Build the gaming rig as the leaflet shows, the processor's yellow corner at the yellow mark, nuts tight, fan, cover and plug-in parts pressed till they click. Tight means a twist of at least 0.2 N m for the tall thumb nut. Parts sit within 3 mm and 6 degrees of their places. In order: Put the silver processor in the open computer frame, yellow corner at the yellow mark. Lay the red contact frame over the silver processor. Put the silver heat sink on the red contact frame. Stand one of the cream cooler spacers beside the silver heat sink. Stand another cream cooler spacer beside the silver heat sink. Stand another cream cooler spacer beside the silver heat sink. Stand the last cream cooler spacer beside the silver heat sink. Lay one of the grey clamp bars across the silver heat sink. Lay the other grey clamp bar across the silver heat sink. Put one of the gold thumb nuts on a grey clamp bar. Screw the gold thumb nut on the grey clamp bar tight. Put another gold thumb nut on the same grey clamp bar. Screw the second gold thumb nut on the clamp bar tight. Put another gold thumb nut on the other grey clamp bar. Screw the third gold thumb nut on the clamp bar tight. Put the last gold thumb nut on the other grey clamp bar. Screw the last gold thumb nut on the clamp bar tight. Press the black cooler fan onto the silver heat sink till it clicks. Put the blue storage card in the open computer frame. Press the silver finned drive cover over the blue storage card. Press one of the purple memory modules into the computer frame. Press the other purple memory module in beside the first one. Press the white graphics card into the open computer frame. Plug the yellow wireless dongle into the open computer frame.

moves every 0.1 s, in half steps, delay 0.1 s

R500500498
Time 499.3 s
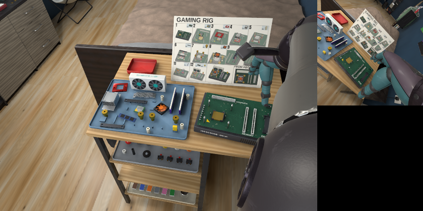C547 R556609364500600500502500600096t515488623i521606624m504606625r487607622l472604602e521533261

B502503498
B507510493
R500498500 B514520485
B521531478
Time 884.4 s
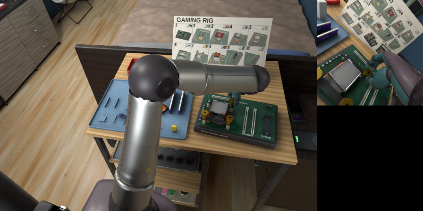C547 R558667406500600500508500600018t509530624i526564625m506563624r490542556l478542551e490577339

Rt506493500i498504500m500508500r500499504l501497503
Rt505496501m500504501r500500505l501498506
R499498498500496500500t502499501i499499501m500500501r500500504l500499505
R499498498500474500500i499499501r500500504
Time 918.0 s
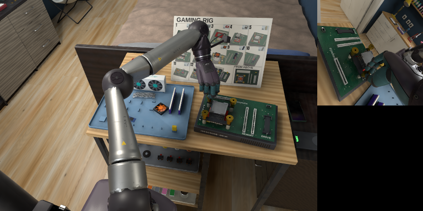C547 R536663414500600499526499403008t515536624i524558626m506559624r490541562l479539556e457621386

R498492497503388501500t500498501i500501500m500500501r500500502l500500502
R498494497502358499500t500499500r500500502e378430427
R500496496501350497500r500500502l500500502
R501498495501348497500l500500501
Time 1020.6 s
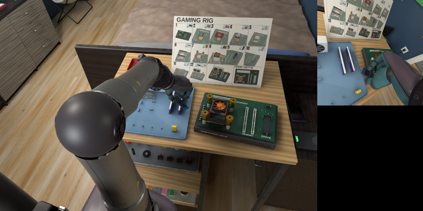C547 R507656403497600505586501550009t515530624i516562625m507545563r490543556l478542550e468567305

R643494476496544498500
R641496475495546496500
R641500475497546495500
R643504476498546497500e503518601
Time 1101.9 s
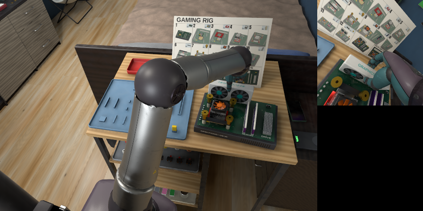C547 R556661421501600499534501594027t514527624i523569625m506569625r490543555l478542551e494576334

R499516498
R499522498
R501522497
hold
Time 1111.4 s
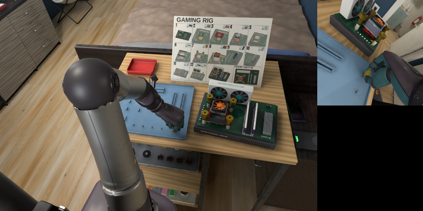C547 R500684391500600500598500479004t515532624i518558626m506544571r490540563l479539557e462571331

R500480500t505529488m500500497l500500498
R499478498m500500497r500500497l500500498
R501482497
Rm500500497r500501497l500501498
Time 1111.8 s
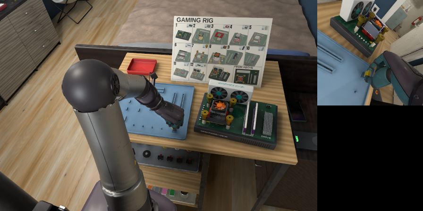C547 R500681391500600500598500479004t515532624i516558625m506544568r490540560l479539554e463571330

hold
Rm500500497r500501498l500501498
hold
hold
R501480497m500501498r499501499l500501499
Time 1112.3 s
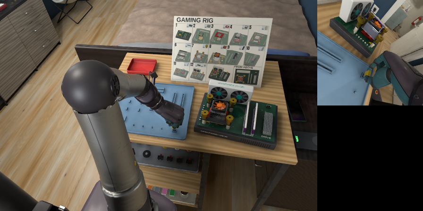C547 R500681391500600500598500479004t515532624i516558625m506544564r490541557l478541552e463570329

R503458498
R514426501
R531404505500502500500i506471485r500502499
R556396508
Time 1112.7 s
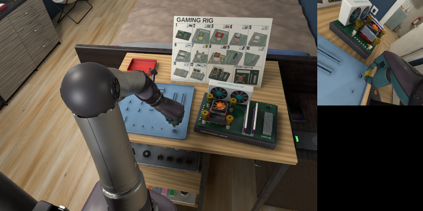C547 R500675391500600500598500479005t515532624i516558625m506545563r490542556l478542551e464570325

R579400510500504500500
R602414513502506499500
R614426517502506499500
R624442518502506499500
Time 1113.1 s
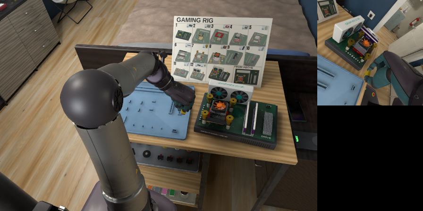C547 R511659393500600500597500477005t515532624i516558625m506545563r490543556l478542551e466568319

R626452519502506499500
R631464519502506499500
R634474519502506499500
R635484521502506499500
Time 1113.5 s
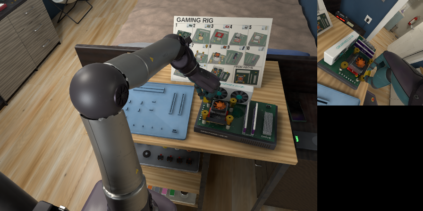C547 R532650397500600501596500474005t515532624i516558625m506545563r490543556l478542551e468570326

R636490520502506499500
R635498521503506498500
R634506519503508498500
R634516519
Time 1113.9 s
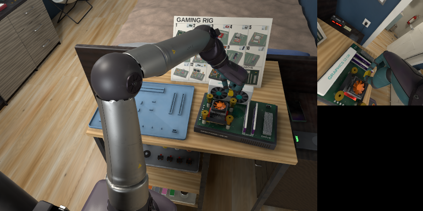C547 R555648401500600501595501470005t515532624i516558625m506545563r490543556l478542551e474574338

R633526518502508499500
R628540518502506499500
R621552518503506498500
R605570515503504498500
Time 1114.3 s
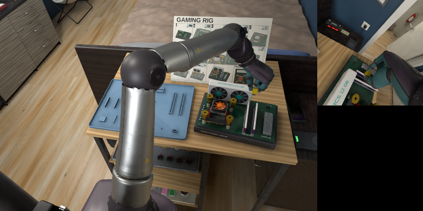C547 R577652404500600502594501466005t515532624i516558625m506545563r490543556l478542551e486582351

R587582512503504498500
R557580510
R531568505502502499500
R510542501
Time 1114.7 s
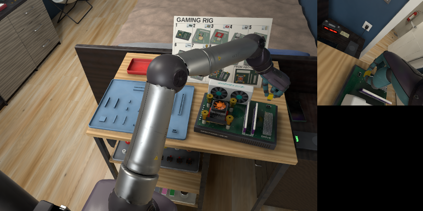C547 R593665407500600503593501464005t515532624i516558625m506545563r490543556l478542551e498592360

R503520498
hold
hold
hold
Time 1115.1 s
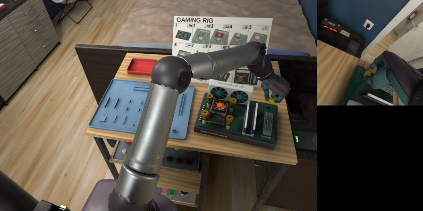C547 R595670407501600503593500464005t515532624i516558625m506545563r490543556l478542551e499595361

hold
hold
R496498498
Rt505530487i506471486
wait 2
R499502498501500502500
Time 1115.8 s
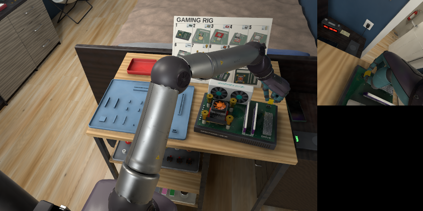C547 R595670407501600503593500464005t516532624i516558626m506545563r490543556l478542551e499594361

R498504501502500503500
R500506500
R499506498502500503500
R499506498
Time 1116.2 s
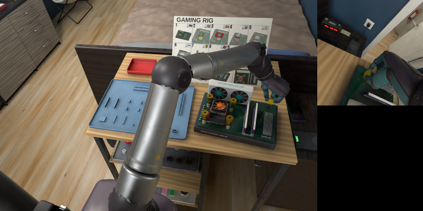C547 R595671408499600504593502464005t516532624i516559626m506545563r490543556l478542551e499595361

R499506498
hold
R499502498
R499502498
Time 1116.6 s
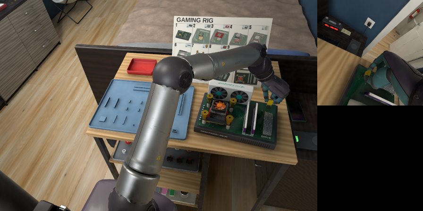C547 R595672407499600504593503464005t516532624i516559626m506545563r490543556l478542551e500595361

hold
hold
R499502498502498499500t506540479i509461476
R498502497503494498500t506542477i510459473
R498506497t506542476i510458472
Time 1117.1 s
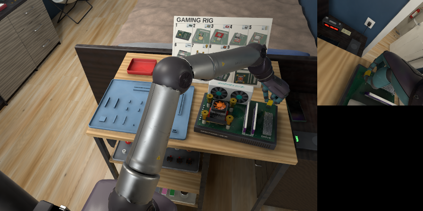C547 R595672407499600504593503464005t516532624i516559626m506545563r490543556l478542551e500595361

R498510497
R499516498
R499522498t505540478i510456471
R499528498t505537479
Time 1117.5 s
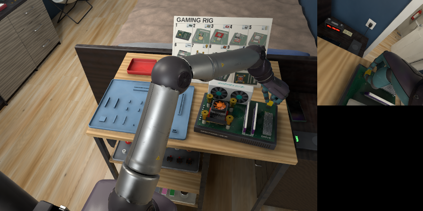C547 R594673407500600506594502466003t517536622i515561626m506545563r490543556l478542551e499594361

R499530498500500500500t504536481i511453470
R499530498
Rt504537479i510454471
hold
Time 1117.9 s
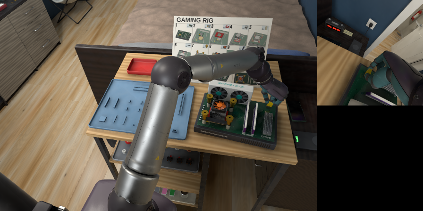C547 R594674408500600506594502466002t517537622i515562626m506545562r490543556l478542551e499594361

hold
R501514497t503531485i508459478
R501506497t502526488i507463482
R501498497t502523490i506466485
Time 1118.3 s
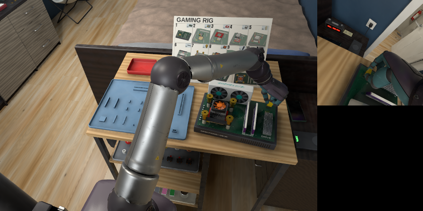C547 R594674407500600506594502466002t516537622i516562626m506545562r490543556l478542551e499594361

R499494498t501521492i505469487
R499492498t502520492i505472488
Rt502520493i504474490
Rt502520493i504477491
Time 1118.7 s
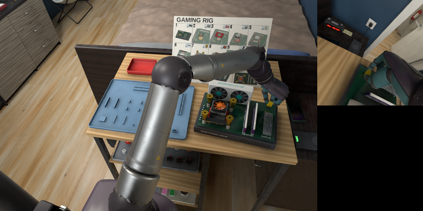C547 R595674407500600506594502466004t516534623i515560626m506545562r490543556l478542551e499594361

Rt502519493
Ri500478491
Ri495492496
Rt502510496i497497498m500500501r500499501l500500501
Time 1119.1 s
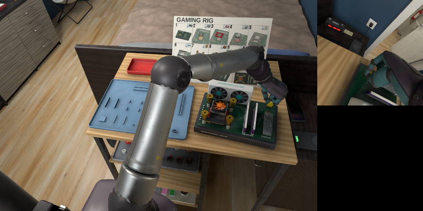C547 R594673408499600506594503467000t513540622i520544621m506545562r490543556l478542551e499594361

Rt504501500i499507502m500499505r500498503
Rt504490502i497519504m500497508r500499505l501498505
Rt503486503i496523505m500500506r500498506l501498508
R502500492t501486502i496524504m500500503r500499504
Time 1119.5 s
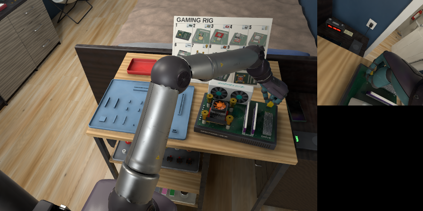C547 R594673408500600506594502467000t514535623i518552622m506543569r490542560l478540554e499594361

Rt500493501i496520503m500500502r500500502
Ri497518502m500500502r500500502
Ri497514501m500500502r500500502
Ri500499500m500500502r500500502
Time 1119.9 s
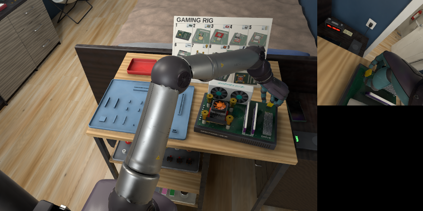C547 R594673407500600506594502466019t515525624i514575626m506544571r490541564l479540559e499594361

Rt500501500i501493500m500500502r500500502
Ri501491500m500500502
Rr500499501
hold
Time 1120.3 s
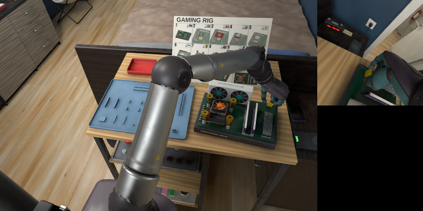C547 R594673407500600506594502466016t515526624i515570626m506543574r490541566l479540559e499594361

hold
R501498497
R501498497502498503500
hold
R502498496503498505500
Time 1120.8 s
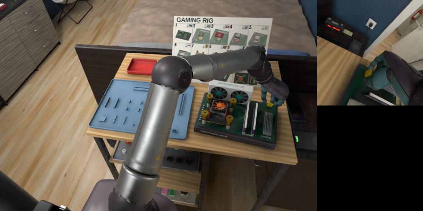C547 R595673407499600506594503467015t515526624i515568626m506543574r490540566l479540559e499594361

R501498497503498505500
R501498497501498506500
R501498497501498506500
R501498497501498506500
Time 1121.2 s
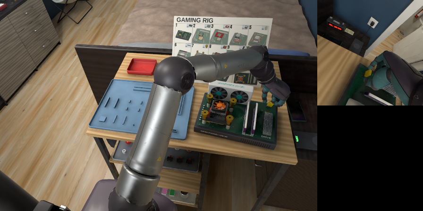C547 R595673407496600508594507468015t515526624i515568626m506543574r490540566l479540559e501594359

R501498497503496505500
R501498497503496505500
R502498496503496505500
R502498496503498505500
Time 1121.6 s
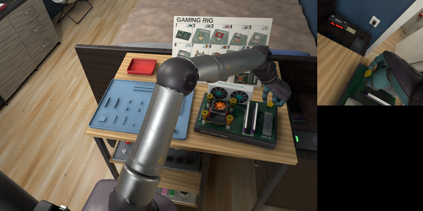C547 R595673407492599509595510470015t515526624i515568626m506543574r490540566l479540559e502593358

R501498497503498505500
R501498497
R501498497502498503500
hold
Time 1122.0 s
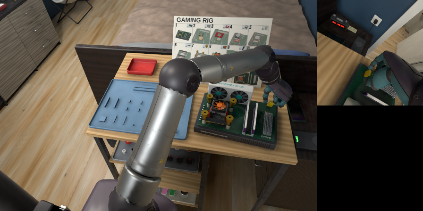C547 R595673407489599510595513471015t515526624i515568626m506543574r490540566l479540559e504593357

hold
hold
Rt500504500i500494500
hold
Rt500504500i501493500
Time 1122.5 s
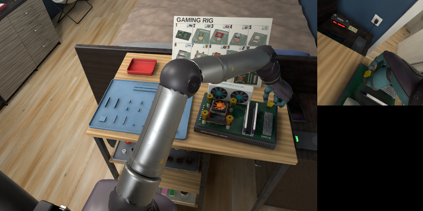C547 R595673407489599510595514471014t515527624i515567626m506543574r490540566l479540559e505593357

Rt500504500i501493500
Rt500504500i501493500
Rt500499500i500497499
Rt501509497i502489496m500500499r500500499l500500499
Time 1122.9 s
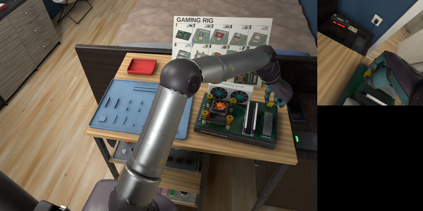C547 R595673407489599510595514471007t515531625i516561627m506543574r490540566l479540559e505593357

Rt502519494i504480492m500500497r500500497l500500497
Rt503527490i505475489
Rm500500497r500500497
Ri504475488m500500497r500500497l501501498
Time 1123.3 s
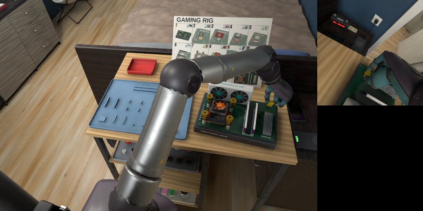C547 R595673407489599510595514471005t515532624i517559626m506544572r490540564l478540557e505593357

R497498499499500498500i505475489m500500497l501501498
R497498499496502498500m500500497r500500497l501501498
R496498500495502496500
Rm500500497r500501497l500500498
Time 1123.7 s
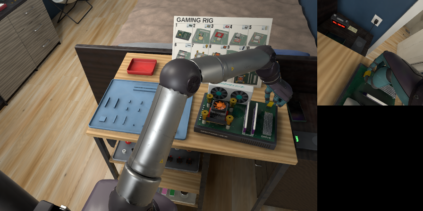C547 R595673407489599510595513471004t515532624i516559626m507544568r490540561l479541555e504593357

R496498500497500495500
R497498499497500495500
R496498500495500496500m500500497r500501498l500501498
R496498500495500496500
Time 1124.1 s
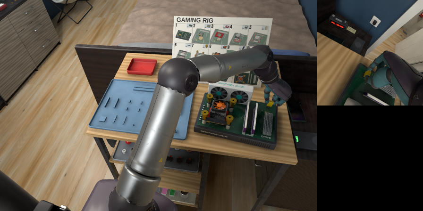C547 R595673407492599507595510470004t515532624i516559626m507544566r490541558l479541553e503594358

R496498500495500496500
R496498500497502495500m500501499r499501499
R496498500497502495500
hold
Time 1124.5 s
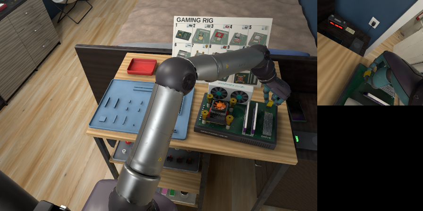C547 R595673407494600505595507470004t515532624i516559626m507544563r490542556l478542551e502594359

R498498501495500496500
R498498501
R497496502495500496500
R496496500497500495500
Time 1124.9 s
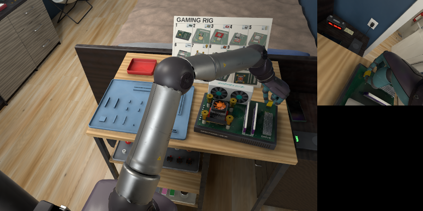C547 R595673407497600502595504469005t515532624i516559626m507545563r490542556l478542551e501595361

R496496500497500495500
R496496500497500495500
R497494499
R497488499
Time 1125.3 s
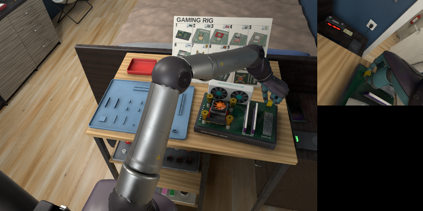C547 R594673408500600500595501469005t515532624i516559626m507545563r490542556l478542551e499595362

R499484498
R499480498
R499480498
hold
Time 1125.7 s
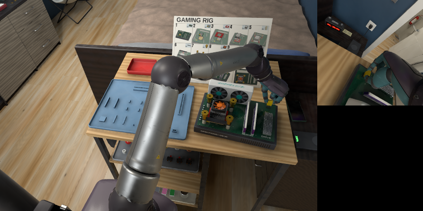C547 R594671408500600500595499469005t515532624i516559626m507545563r490542556l478542551e499595362

hold
hold
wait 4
R502502496503504501500
R502506496505508501500
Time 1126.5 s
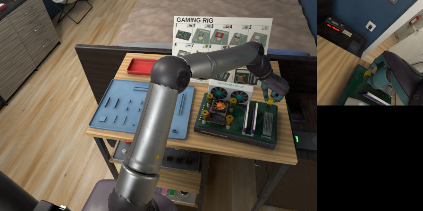C547 R594670408500600500595500469005t515532624i516559626m507545563r490542556l478542551e499594361

R502508496505508501500
R501506497
R501506497
hold
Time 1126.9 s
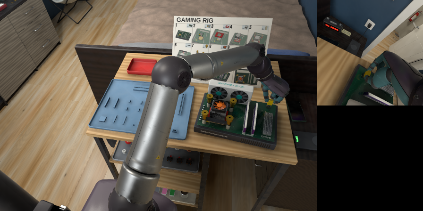C547 R595671407500600502594501466005t515532624i516559626m507545563r490542556l478542551e499595362

R499506498
R499504498
hold
hold
